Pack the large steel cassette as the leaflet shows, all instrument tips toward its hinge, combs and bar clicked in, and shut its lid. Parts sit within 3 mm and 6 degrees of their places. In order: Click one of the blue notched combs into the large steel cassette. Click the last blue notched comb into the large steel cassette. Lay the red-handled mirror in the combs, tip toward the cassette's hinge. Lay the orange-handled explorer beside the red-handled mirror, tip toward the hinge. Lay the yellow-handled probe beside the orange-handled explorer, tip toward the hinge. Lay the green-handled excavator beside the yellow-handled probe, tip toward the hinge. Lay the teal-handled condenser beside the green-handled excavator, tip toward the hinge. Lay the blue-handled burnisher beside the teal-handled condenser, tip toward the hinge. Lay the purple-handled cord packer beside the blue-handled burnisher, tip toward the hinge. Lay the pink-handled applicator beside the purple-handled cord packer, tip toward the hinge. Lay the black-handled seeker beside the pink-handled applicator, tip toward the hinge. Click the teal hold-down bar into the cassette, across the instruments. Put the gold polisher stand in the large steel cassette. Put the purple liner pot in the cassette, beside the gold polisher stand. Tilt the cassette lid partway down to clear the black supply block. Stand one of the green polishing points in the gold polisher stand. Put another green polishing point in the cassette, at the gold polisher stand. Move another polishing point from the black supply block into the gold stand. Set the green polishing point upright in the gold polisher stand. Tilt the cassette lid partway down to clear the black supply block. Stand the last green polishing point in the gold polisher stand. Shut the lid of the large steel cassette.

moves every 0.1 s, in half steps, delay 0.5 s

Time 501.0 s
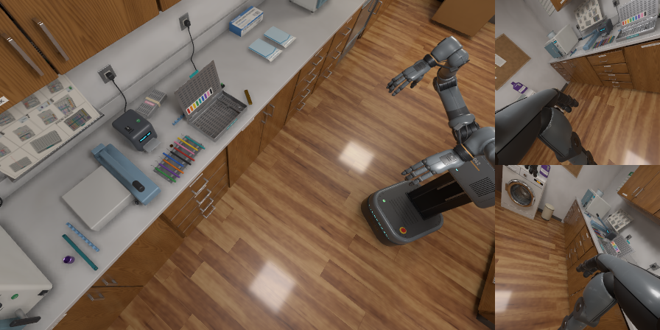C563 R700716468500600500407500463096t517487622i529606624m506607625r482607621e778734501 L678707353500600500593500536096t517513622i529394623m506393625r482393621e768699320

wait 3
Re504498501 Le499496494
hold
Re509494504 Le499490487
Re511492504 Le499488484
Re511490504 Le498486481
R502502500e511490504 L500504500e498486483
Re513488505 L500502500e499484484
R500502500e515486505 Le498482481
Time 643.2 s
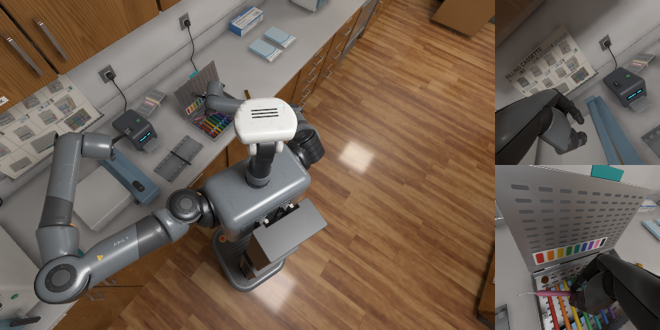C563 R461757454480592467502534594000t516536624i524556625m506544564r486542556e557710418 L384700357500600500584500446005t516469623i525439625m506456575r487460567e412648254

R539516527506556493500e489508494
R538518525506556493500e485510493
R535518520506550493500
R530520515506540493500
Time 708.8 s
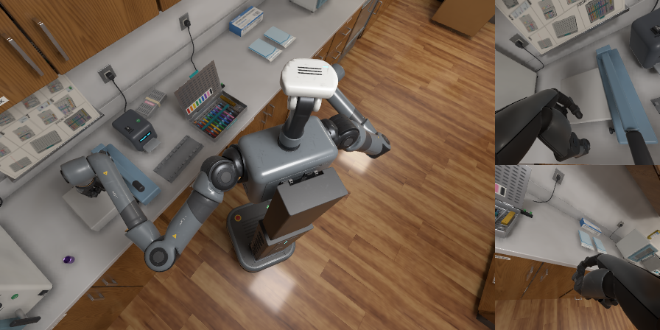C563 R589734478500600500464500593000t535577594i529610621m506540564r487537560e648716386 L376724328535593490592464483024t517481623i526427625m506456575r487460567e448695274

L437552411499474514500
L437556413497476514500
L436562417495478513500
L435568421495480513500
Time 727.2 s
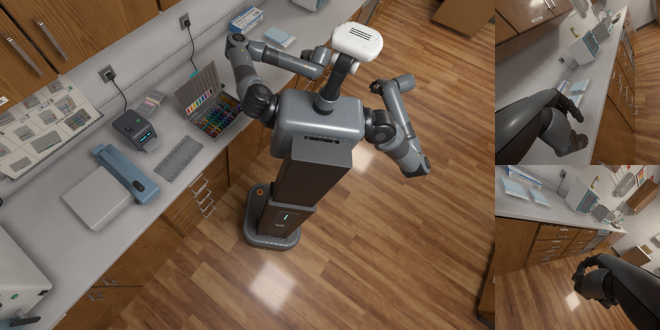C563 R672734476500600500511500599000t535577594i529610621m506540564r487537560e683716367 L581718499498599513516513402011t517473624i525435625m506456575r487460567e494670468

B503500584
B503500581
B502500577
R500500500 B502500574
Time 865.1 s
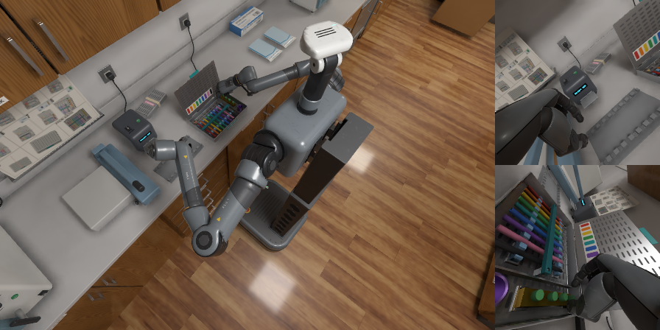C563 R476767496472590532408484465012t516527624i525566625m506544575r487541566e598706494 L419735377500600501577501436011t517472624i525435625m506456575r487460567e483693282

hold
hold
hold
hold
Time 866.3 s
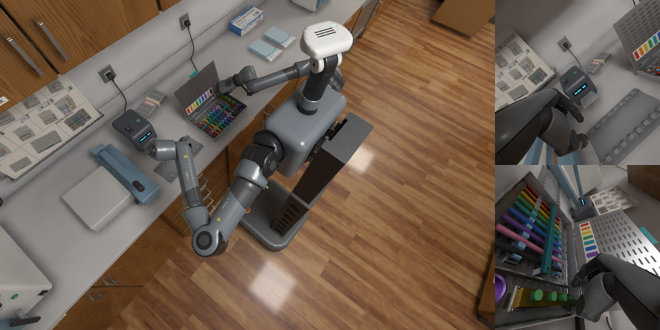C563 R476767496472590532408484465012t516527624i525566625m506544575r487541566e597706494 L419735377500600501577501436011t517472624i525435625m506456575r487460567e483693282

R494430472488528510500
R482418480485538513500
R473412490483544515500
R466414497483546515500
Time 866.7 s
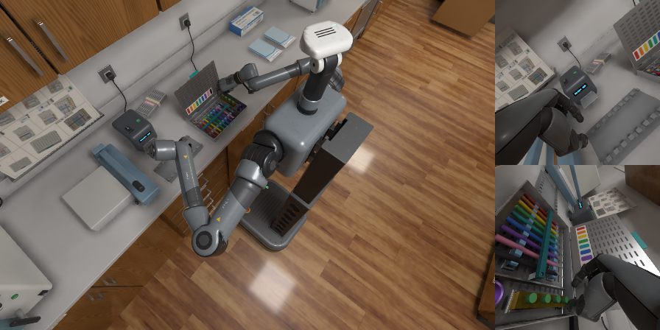C563 R478761494472590532408484465011t516527624i525566625m506544575r487541566e600704495 L419735377500600501577501436011t517472624i525435625m506456575r487460567e483693282

R461416500483548515500
R457420501482550517500
R455424500482550517500e418528482
R451428502482550517500e408518482
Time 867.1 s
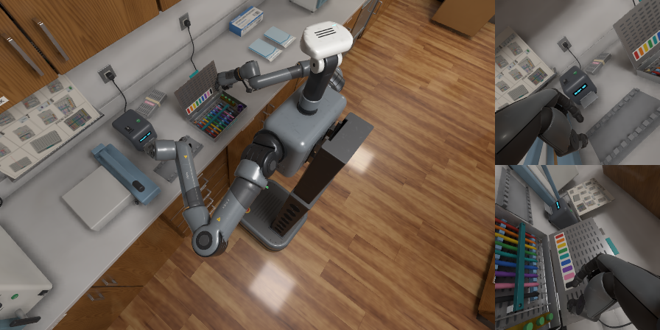C563 R476745489472591530404474489011t516527624i525566625m506544575r487541566e602707493 L419735377500600501577501436011t517472624i525435625m506456575r487460567e483693282

R449434501484550517500e402510479
R445442500484550517500
R441450499482548517500
R438468495484542515500
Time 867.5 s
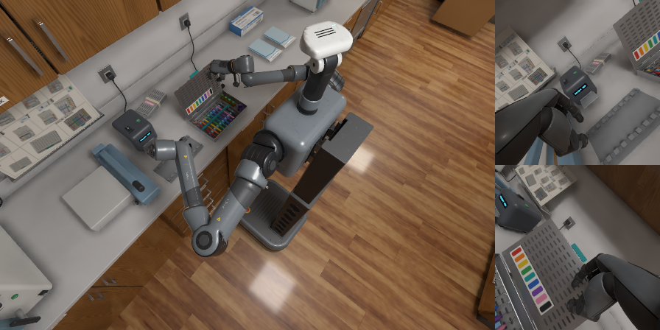C563 R468727489471592527411464528011t516527624i525566625m506544575r487541566e591715489 L419735377500600501577501436011t517472624i525435625m506456575r487460567e483693282

R441486489487532512500
R455502488492520509500
R475510491
R491508496
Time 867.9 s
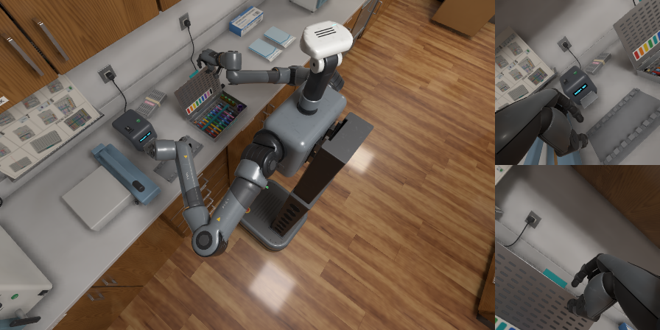C563 R456714490469592525433461563011t516527624i525566625m506544575r487541566e570718485 L419735377500600501577501436011t517472624i525435625m506456575r487460567e483692282

hold
R500500500500500500500
hold
hold
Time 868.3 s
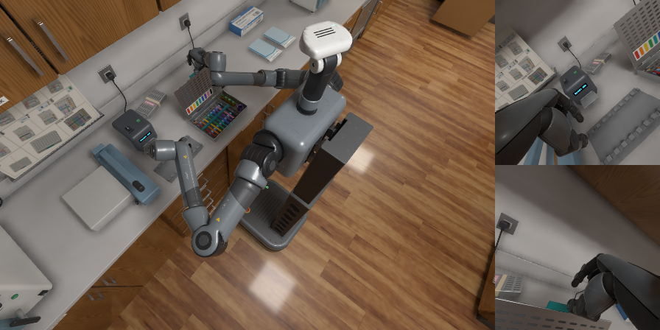C563 R445712488467592523451462579011t516527624i525566625m506544575r487541566e553717477 L419735377500600501577501436011t517472624i525435625m506456575r487460567e483692282

R502510498
R507522497
R509532498500502500500
R509538496t501503500i500497500e516512499
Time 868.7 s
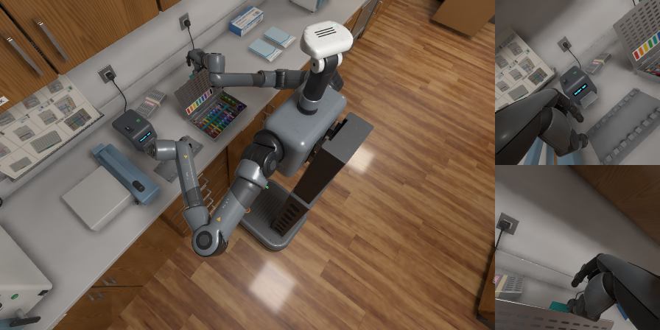C563 R445712487467591523451462579011t516527624i525566625m506544575r487541566e552717477 L419735377500600501577501436011t517472624i525435625m506456575r487460567e483693282

R505532495t501504499i500496499m500500499
R505520497500500502500t500502500i500497500m500500501
R510508492t500502499i500497499m500500499
R519498486502500502500t500502500m500500498r500500498
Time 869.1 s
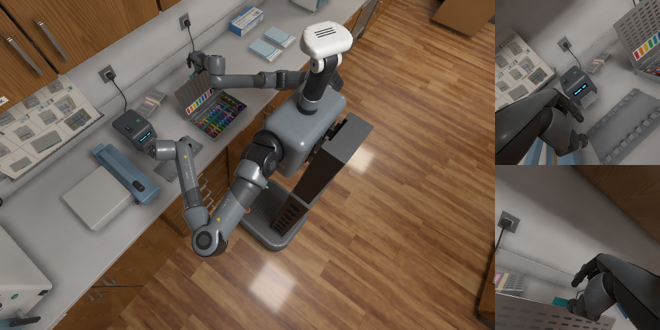C563 R445715487467591524451462579011t516527624i525566625m506544575r487541566e553718476 L419735377500600501577501436011t517472624i525435625m506456575r487460567e483693282

R534494475505500505500t500500501i500501500m500500501r500500501
R546494465507500508500t500499501m500500501r500500501
R565500453508500512500e551526499
R578506443509500514500e562528497
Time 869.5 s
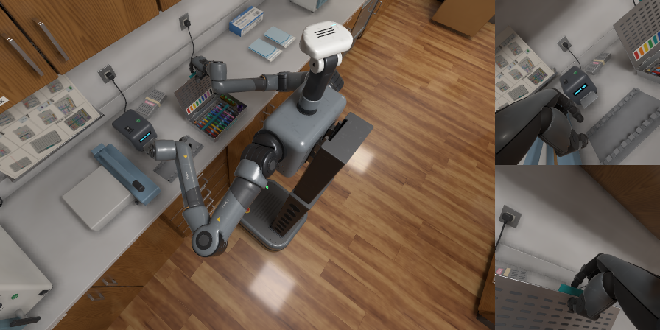C563 R447721486467591524452462579006t517530623i525562625m506544575r487541566e556720476 L419735377500600501577501436011t517472624i525435625m506456575r487460567e483693282

R583518438512500513500i500499500e569530492
R583530438512500513500e572528489
R578542441509500514500e574524487
R573552446509502514500i500499500e575518485
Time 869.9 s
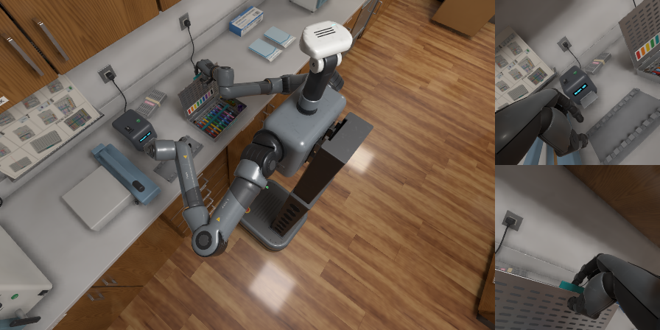C563 R454720480462589527454457578007t517531624i525563625m506544575r487541567e561724475 L419735377500600501577501436011t517472624i525435625m506456575r487460567e483693282

R568564449511502515500e573512485
R563574452512500513500e567508486
R554584458510500512500e556508486
R544588465509500514500e544506485
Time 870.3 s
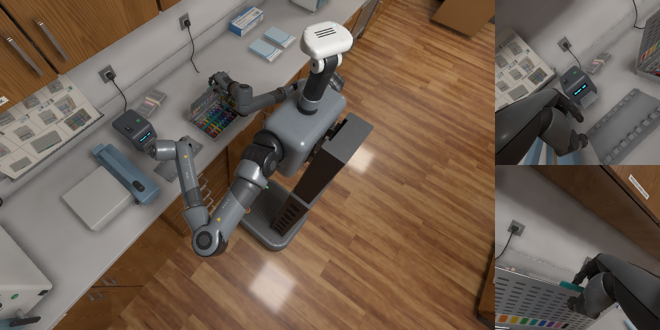C563 R472724467453581534459446573006t517530624i525563625m506544575r487541567e576730474 L419735377500600501577501436011t517472624i525435625m506456575r487460567e483693282

R537592471511500515500e532506484
R527588477510500512500e517508485
R517570485507500508500t500501499
R510548492505500505500
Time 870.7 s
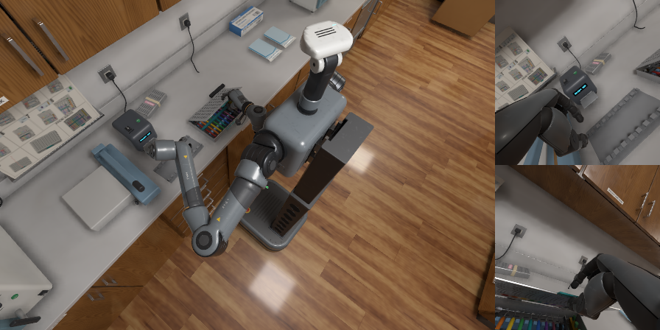C563 R486738456445573541466436569007t517530624i525562625m506544575r487541567e592733471 L419735377500600501577501436011t517472624i525435625m506456575r487460567e483692282

R505532497503500505500
R502524498
R502516500502500500500
R500510500
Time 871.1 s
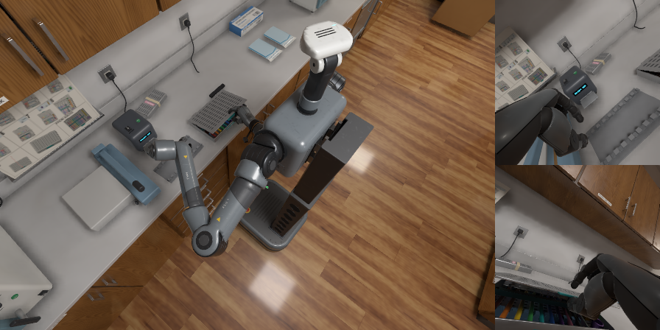C563 R493757451438564546473428564007t517529624i525562625m506544575r487541567e599734468 L419735377500600501577501436011t517472624i525435625m506456575r487460567e483693282

R500506500500500502500t500502500
R500506500
R500506500
R500506500502500500500
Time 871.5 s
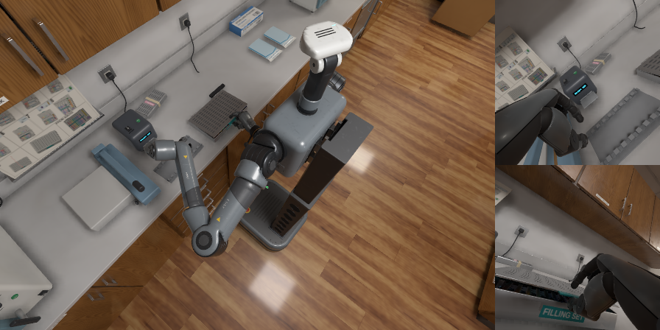C563 R494763450437561548476425562007t517530623i525562625m506544575r487541567e599736466 L419735377500600501577501436011t517472624i525435625m506456575r487460567e483693282

R500506500
R500506500
R500504500
R502504498
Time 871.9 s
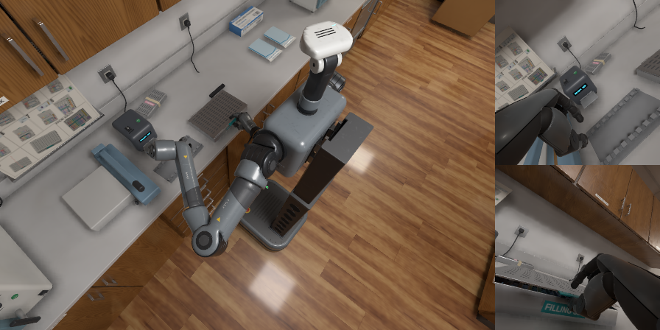C563 R494765450436560548476425562007t517530624i525562625m506544575r487541567e599736465 L419735377500600501577501436011t517472624i525435625m506456575r487460567e483693282

R507504495
R512502492500500502500
R514502491
R512502490t500499500
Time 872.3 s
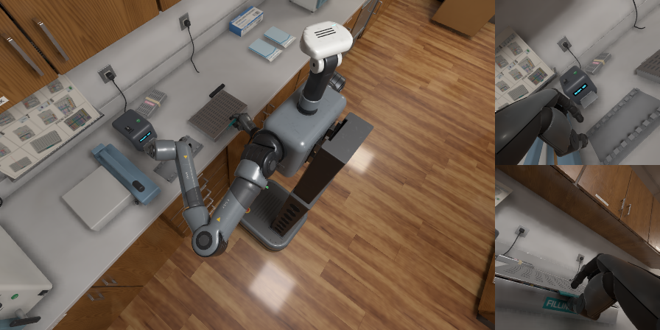C563 R494766450436559549476424561007t517530624i525562625m506544575r487541567e599736465 L419735377500600501577501436011t517472624i525435625m506456575r487460567e483693282

hold
R502500498
hold
hold
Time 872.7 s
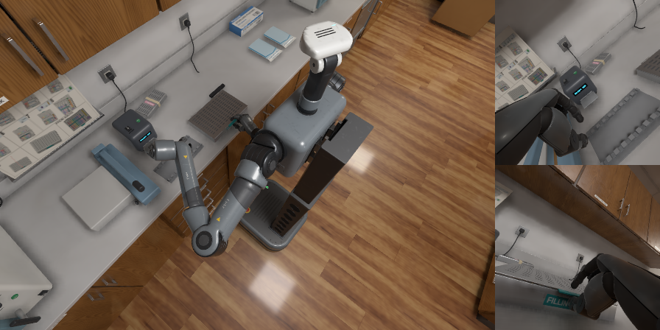C563 R496767449435559549477424561005t517531623i525562625m506544575r487541567e599736464 L419735377500600501577501436011t517472624i525435625m506456575r487460567e483693282

R510494492
R522488484
R531476478498498498500
R534462477495498495500t500497500i500503500e523490509
R519440488488496489500t500492500i501509500e519484518
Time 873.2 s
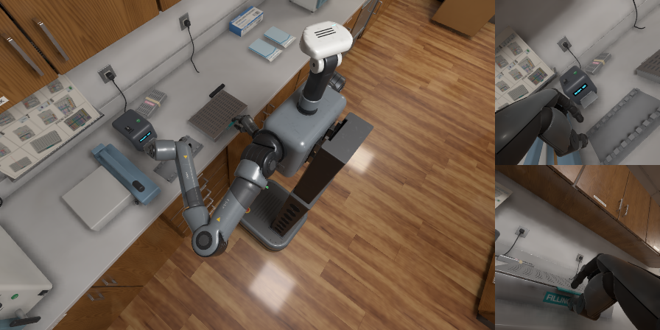C563 R497767448435559549477424561006t517530623i525562625m506544575r487541567e600736464 L419735377500600501577501436011t517472624i525435625m506456575r487460567e483693282

R502424500483494484500t500487500i501514500e516482522
R492424509483492484500t500483500i501517500e510484521
R487430512483494486500t500482500i501517500e502488517
R490448510488496489500t500485500i501513500
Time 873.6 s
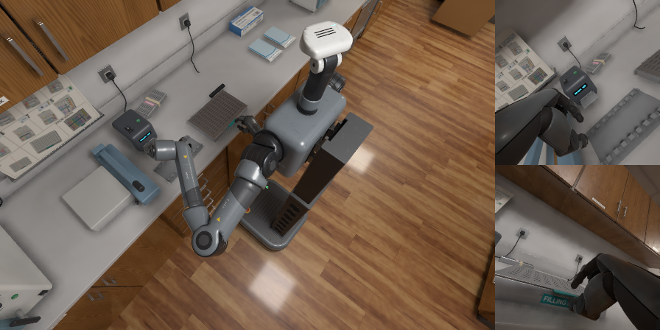C563 R502763444436560547475425562007t517530623i525562625m506544575r487541567e603736463 L419735377500600501577501436011t517472624i525435625m506456575r487460567e483693282

R492468507493498492500t500491500
R497486503497498497500
hold
R500500500
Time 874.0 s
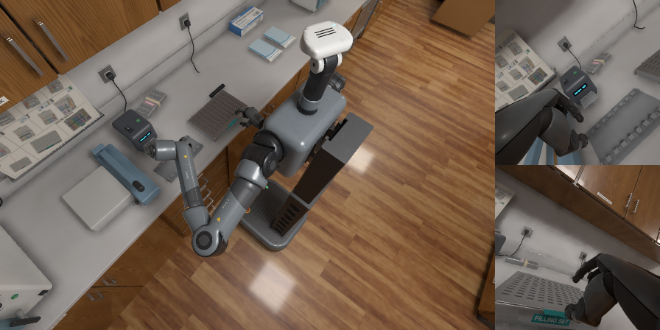C563 R503749444441572536465437569030t517515624i526578625m506544575r487541567e607732468 L419735377500600501577501436011t517472624i525435625m506456575r487460567e483693282

hold
hold
hold
hold
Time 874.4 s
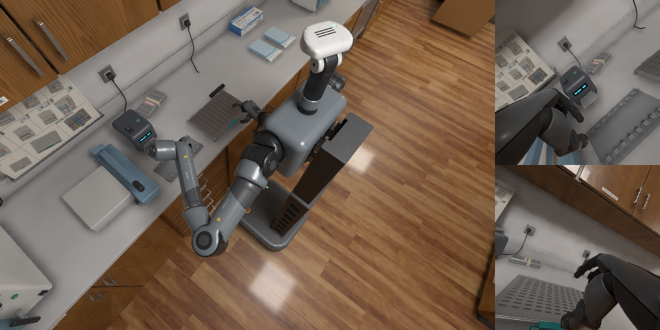C563 R501743445444577531460442571046t516503624i527588625m506544575r487541567e606731469 L419735377500600501577501436011t517472624i525435625m506456575r487460567e483692282

hold
hold
hold
hold
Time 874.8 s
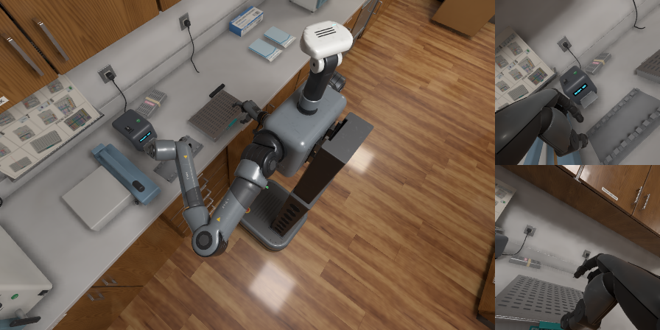C563 R501743445444576531461442571047t516503624i527589625m506544575r487541567e606731469 L419735377500600501577501436011t517472624i525435625m506456575r487460567e483692282

hold
hold
hold
hold
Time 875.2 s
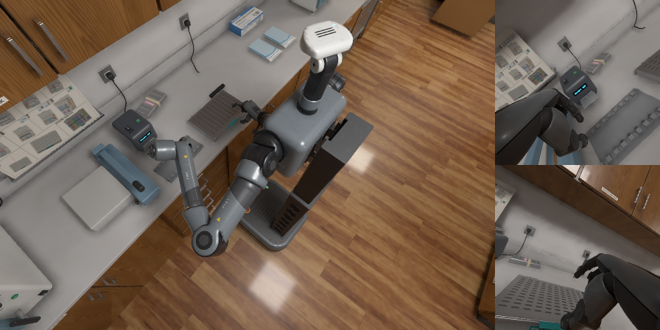C563 R501743445444576531461442571047t516503624i527589625m506544575r487541567e606731469 L419735377500600501577501436011t517472624i525435625m506456575r487460567e483692282

done
